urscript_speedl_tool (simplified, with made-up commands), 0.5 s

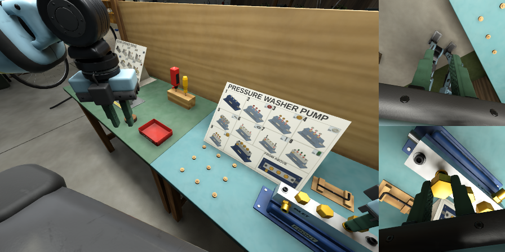R 397 389 87, 0 100 0, -97 0 -23, 26. L -166 232 268, 0 100 -1, 100 0 9, 24. Base. Camera 546, 0 68 73, 100 0 0

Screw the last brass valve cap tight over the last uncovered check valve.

right: speedl(in_tool([0.000, 0.000, 0.036, 0.00, 0.00, 0.00]), a=5)
right: rq_move(222)
left: speedl(in_tool([0.000, 0.000, 0.000, 0.00, 0.00, 0.00]), a=5)
left: rq_move(199)
set_base([0.000, 0.000, 0.000])
